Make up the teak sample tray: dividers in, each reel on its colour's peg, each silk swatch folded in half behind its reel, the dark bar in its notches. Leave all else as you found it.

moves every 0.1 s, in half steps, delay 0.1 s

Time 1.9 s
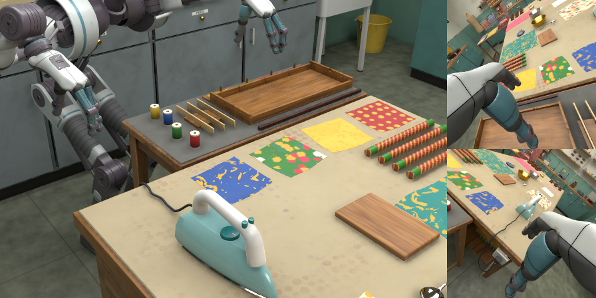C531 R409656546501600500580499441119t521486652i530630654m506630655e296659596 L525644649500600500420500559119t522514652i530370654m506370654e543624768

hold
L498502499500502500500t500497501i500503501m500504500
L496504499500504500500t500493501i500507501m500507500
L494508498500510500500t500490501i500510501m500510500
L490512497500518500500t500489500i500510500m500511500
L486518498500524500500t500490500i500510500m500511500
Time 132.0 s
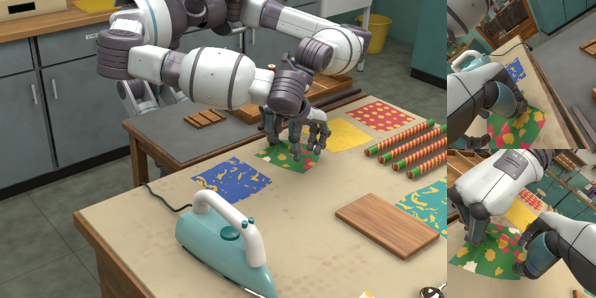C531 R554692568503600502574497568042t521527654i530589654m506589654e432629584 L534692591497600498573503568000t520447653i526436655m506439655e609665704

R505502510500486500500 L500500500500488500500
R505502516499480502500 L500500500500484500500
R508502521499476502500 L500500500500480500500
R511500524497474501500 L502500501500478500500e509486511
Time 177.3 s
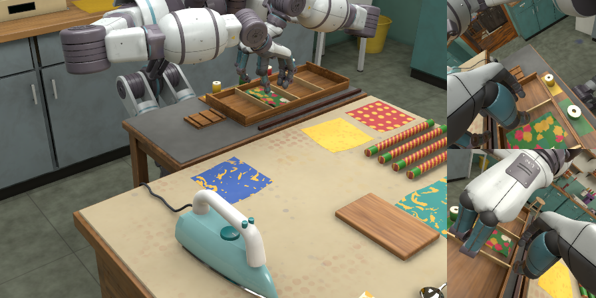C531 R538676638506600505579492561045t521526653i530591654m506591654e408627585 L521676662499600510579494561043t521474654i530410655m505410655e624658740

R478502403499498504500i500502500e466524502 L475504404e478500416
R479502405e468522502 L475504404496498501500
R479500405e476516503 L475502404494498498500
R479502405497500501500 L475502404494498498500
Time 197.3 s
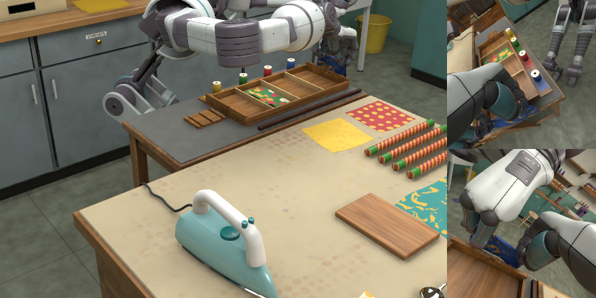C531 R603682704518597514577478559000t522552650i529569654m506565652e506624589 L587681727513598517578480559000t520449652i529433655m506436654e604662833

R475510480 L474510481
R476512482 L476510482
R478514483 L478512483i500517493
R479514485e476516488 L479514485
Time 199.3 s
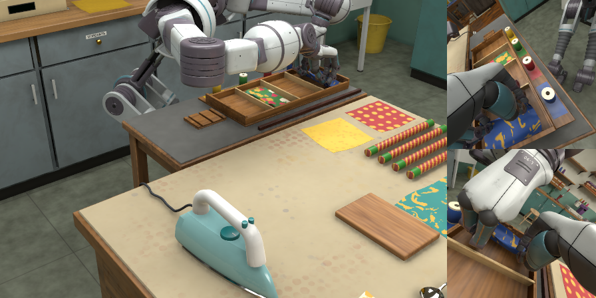C531 R586693691518597514577478559000t522552650i529569654m506565652e485633580 L570692714513598517578480559000t521449652i532434655m506437653e606669821

hold
hold
L500500500
hold
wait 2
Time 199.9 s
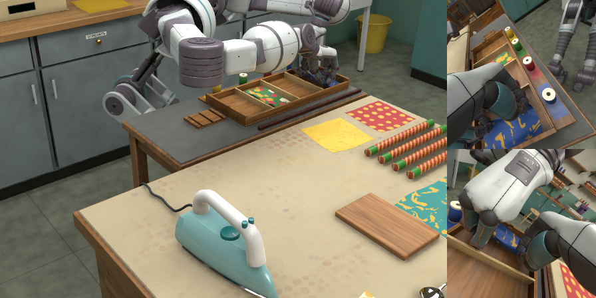C531 R586693691517598514577478559000t522552650i529569654m506565652e484633580 L570692714513598516578480559000t521449652i532434655m506437653e606669821

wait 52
L500500500499500502500
L500498500
L500494500497500503500
R499500497497500501500 L500492500497500503500
L500492500496500505500
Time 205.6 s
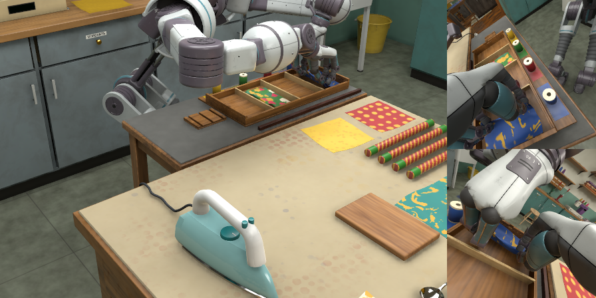C531 R586693691517598513577478559000t522552650i529569654m506565652e484633580 L570691713511598515578482560000t521449652i532434655m506437653e606670821

R497500497 L500490500496500505500
R497502497499500502500 L500490500496500505500
R497502497499500504500 L498490499496500505500e500500506
L497490501496500505500e500498513
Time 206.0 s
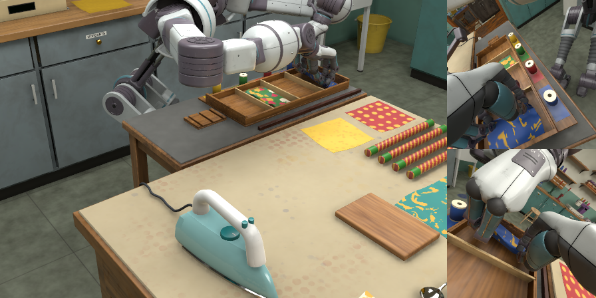C531 R585693690516598512578480560000t522552650i529569654m506565652e484632580 L569689713507599512579487560000t521449652i532434655m506437653e606670822

R500500500497500501500 L499490502496500505500
R500500500
L498498499499500504500
R499502497 L498498499
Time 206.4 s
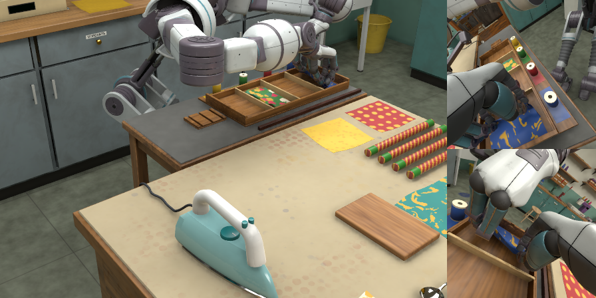C531 R585693690515598511578481560000t522552650i529569654m506565652e485632580 L569688713504599510579490560000t521449652i532434655m506437653e605670824

hold
hold
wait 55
R503498499499500502500
R502494501 L499498502
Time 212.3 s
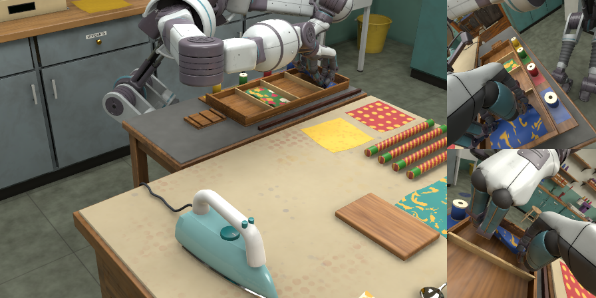C531 R585693690515598511578481560000t522552650i529569654m506565652e485632580 L569688713504599510579491560000t521449652i532434655m506437653e605670824

R504488501497500503500 L501494503497500501500
R503484503494500505500 L501490503497500503500
R505478504494500506500 L503486503496498505500
R507476504494500506500 L503484503496498505500
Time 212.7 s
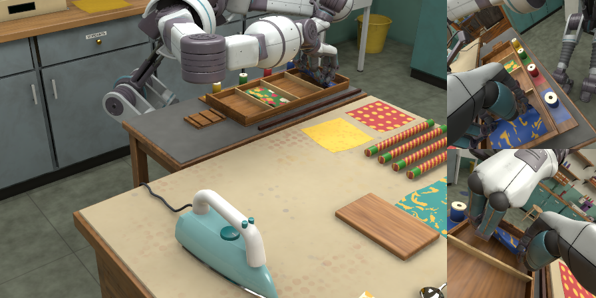C531 R585691690512599509578485560000t522552650i529569654m506565652e487629581 L569686713502600509579493560000t521449652i532434655m506437653e605670825

R506472502493500508500 L501484503496500505500
R502472501493500508500e517480507 L500482500496500505500
R497470497493500510500e513482506 L497480497496500507500
R493472496493500510500 L494478494493498508500
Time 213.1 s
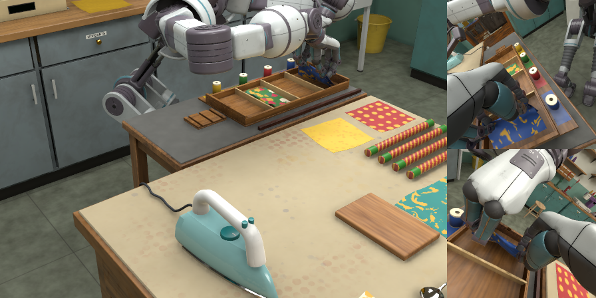C531 R586685691507600505579492561000t522552650i529569654m506565652e491624583 L569683713499600506579498561000t521449652i532434655m506437653e605671825

R490470493493500510500 L490476493493498508500
R488470492490500512500 L486474491493500510500
R487468489489500513500 L485474489493500510500
R487472489489500513500 L487476489493500510500t503480492
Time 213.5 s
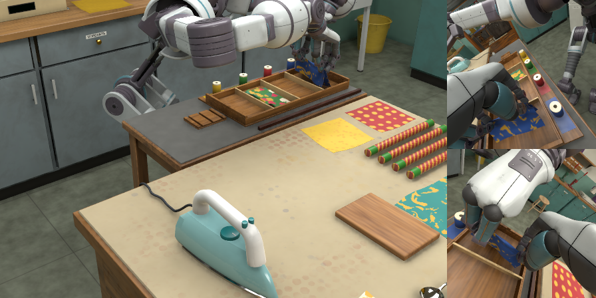C531 R583679689499600499579502561000t522553650i529569654m506565652e492619585 L567677711492600500579506561000t521449652i532434655m506437653e605672825

R488474490492500512500 L488478490493500508500
R490478491493500510500 L488480490493500508500
R494484494494500506500 L492484493
R495490496 L495492496497498503500
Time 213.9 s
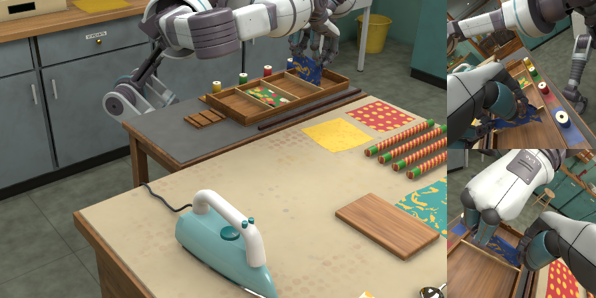C531 R580674687491599493579511561000t522553650i529569654m506565652e493615586 L564673709486599496578514561000t521449652i532434655m506437653e605673823

R498494499499500502500 L498496499
R498498499499500502500 L498500499499500502500
R500500500
hold
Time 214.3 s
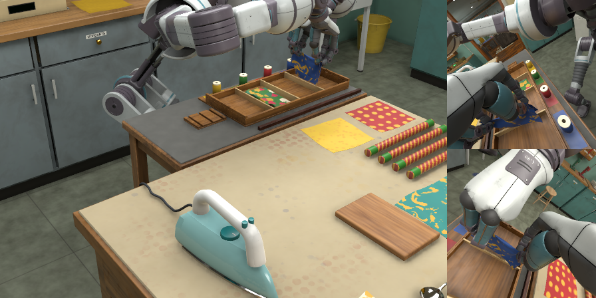C531 R580673686490599492579512560000t522553650i529569654m506565652e493614586 L563672709485599495578515561000t521449652i532434655m506437653e605673823

hold
hold
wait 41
R497500497 L496500499
R494502494500498500500 L492500493500498500500
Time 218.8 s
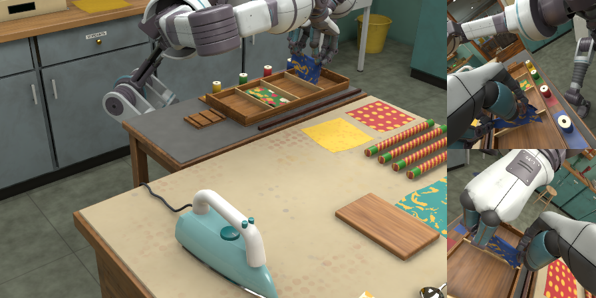C531 R580673686490599492579513560000t522553650i529569654m506565652e493614586 L563672709485599495578515561000t521449652i532434655m506437653e605673823

R487502489 L483500486e504492493
R481502486500496500500 L476500482500496500500
R476502482500494500500 L471500478500496500500
R475504480 L470500476500494500500
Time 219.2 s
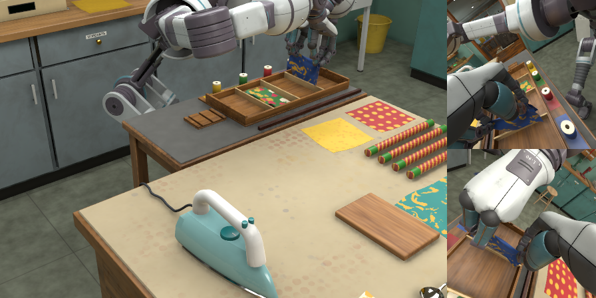C531 R577673684491599492577512562000t522553650i529569654m506565652e488616584 L560672706485599495576515563000t521449652i532434655m506437653e606672821

R478508483500496500500 L471504478
R481514486500496500500 L476508484500496500500
R490520493e490520493 L486514491
R497522497 L497516497
